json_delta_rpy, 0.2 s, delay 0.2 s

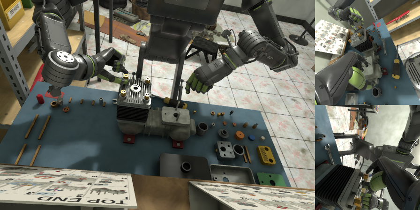R 394 -186 220, -16 82 -54, -99 -16 5, 14, tips 15 26 124, 15 67 125, 6 43 74, -10 40 66, -21 39 60. L 370 73 182, 0 0 -100, -31 95 0, 39, tips 15 -10 124, 15 -84 125, 7 -43 74, -10 -40 66, -21 -39 60. Base. Camera 892 -154 662, -66 13 -74, -1 98 18

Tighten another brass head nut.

{"right": {"position": {"x": 0.2, "y": 0.3, "z": -0.1}, "grip": 0.07, "thumb": {"thumb_x": 0.0, "thumb_y": 2.5, "thumb_z": 0.0}, "index": {"index_x": 0.1, "index_y": -1.5, "index_z": 0.0}}}
